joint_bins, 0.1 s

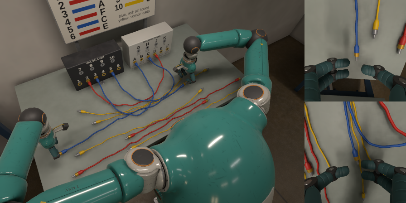R joints 96 75 -61 127 94 -96 74, 407 -216 66, 3 -8 -100, 100 1 3, 21, tips 0 -20 129, 12 18 130, -12 18 130. L joints 94 116 -78 118 100 -78 24, 379 470 66, 2 8 -100, -100 1 -2, 21, tips 0 20 129, 12 -18 130, -12 -19 131. Torso joints 410. Base. Camera -64 307 850, 46 -31 -83, -53 -85 3

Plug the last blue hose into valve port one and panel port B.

122 129 127 135 115 135 124 42 128 128 128 128 128 128 128 128 128 124 126 126 131 124 134 135 43 128 128 128 128 128 128 128 128 128 128 128 128 128
